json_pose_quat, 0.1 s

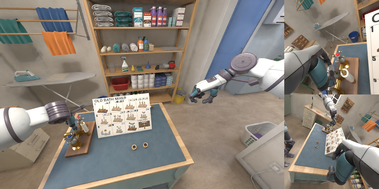R 474 -419 344, 0 0 -100, 32 95 0, 13, tips 24 35 134, 26 82 136, 9 54 93. L 588 364 165, -1 0 -100, -76 -65 1, 9, tips 24 -37 133, 26 -77 135, 9 -56 78. Base. Camera 124 -16 707, 79 -15 -59, -18 -98 0
{"right": {"position": [0.474, -0.419, 0.344], "rotation": [0.002, 0.164, 0.986, -0.002], "gripper": 0.013, "thumb": [0.024, 0.035, 0.134], "index": [0.026, 0.082, 0.136], "middle": [0.009, 0.054, 0.093]}, "left": {"position": [0.588, 0.364, 0.165], "rotation": [0.001, 0.908, -0.420, -0.005], "gripper": 0.009, "thumb": [0.024, -0.037, 0.133], "index": [0.026, -0.077, 0.135], "middle": [0.009, -0.056, 0.078]}, "base": [0.000, 0.000, 0.000]}

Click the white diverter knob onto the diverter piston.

{"right": {"position": [0.473, -0.419, 0.344], "index": [0.026, 0.083, 0.136], "middle": [0.008, 0.054, 0.093]}, "left": {"position": [0.587, 0.363, 0.161], "rotation": [-0.001, 0.908, -0.419, -0.005], "gripper": 0.000, "thumb": [0.025, -0.043, 0.131], "index": [0.028, -0.070, 0.132]}}
